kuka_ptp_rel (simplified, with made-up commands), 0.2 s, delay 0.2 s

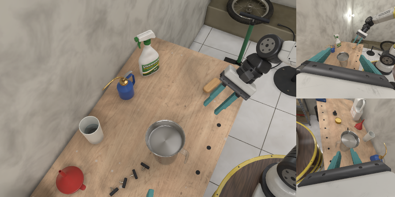R joints 21 -16 -6 126 36 64 42, 420 -190 301, 39 55 -74, 90 -7 43, 36. L joints -8 -21 -35 108 47 89 68, 385 185 488, 36 -85 -39, -93 -27 -27, 110. Camera 354 292 1112, 29 -43 -85, -88 -47 -6

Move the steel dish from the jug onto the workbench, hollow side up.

R: PTP_REL {A1 -2.14, A2 3.69, A3 3.94, A4 -0.96, A5 -4.34, A6 -2.87, A7 0.56}
